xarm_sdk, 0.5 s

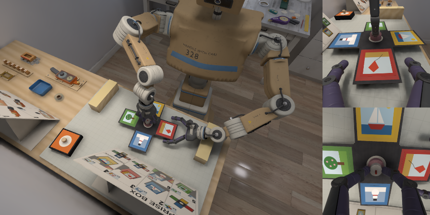R 466 -173 72, 0 0 -100, -1 100 0, 21, tips 0 -20 145, 0 18 146. L 465 -57 54, 0 -91 -42, -100 -1 1, 118, tips 0 67 146, 0 -67 147. Base. Camera 835 13 831, -52 -16 -84, -33 94 2
right.set_servo_cartesian([466.1, -173.4, 71.6, 179.8, -0.1, -179.2])
right.set_gripper_position(143)
right.move_thumb(0.0, -19.8, 145.4)
right.move_index(0.0, 18.0, 146.0)
left.set_servo_cartesian([465.4, -57.0, 53.9, 179.0, -65.1, -88.6])
left.set_gripper_position(794)
left.move_thumb(0.0, 67.5, 146.4)
left.move_index(0.0, -67.0, 146.8)
base.move(0.0, 0.0, 0.0)

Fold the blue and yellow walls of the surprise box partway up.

right.set_servo_cartesian([466.1, -173.7, 71.6, 179.8, -0.1, -179.2])
right.set_gripper_position(43)
right.move_thumb(0.0, -14.8, 143.8)
right.move_index(0.0, 11.2, 144.1)
left.set_servo_cartesian([465.4, -115.2, 27.1, 179.3, -65.0, -88.8])
left.set_gripper_position(792)
left.move_thumb(0.0, 66.7, 147.0)
left.move_index(0.0, -67.2, 146.9)
base.move(0.0, 0.1, 0.0)
